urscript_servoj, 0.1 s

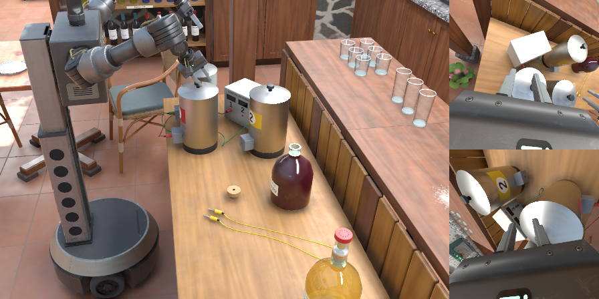R joints 123 30 -109 128 -67 -11 92, 530 -160 354, 51 14 -85, -85 -7 -52, 35. L joints 126 43 -99 117 -69 0 -14, 574 213 457, 56 -23 -79, -10 -97 22, 34. Torso joints 761. Base. Camera 256 -1870 1180, 17 81 -56, 98 -20 0
servoj([2.1441, 0.5157, -1.8977, 2.2375, -1.1655, -0.1890, 1.5984]) # right
rq_move(175) # right
servoj([2.2072, 0.7461, -1.7312, 2.0441, -1.2026, 0.0057, -0.2369]) # left
rq_move(176) # left
set_torso([0.761])
set_base([0.000, 0.000, 0.0000])

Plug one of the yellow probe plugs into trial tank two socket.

servoj([2.1443, 0.5137, -1.8963, 2.2373, -1.1652, -0.1878, 1.5984]) # right
servoj([2.2077, 0.7546, -1.7308, 2.0507, -1.2022, 0.0040, -0.2382]) # left
set_base([0.007, 0.000, -0.0109])
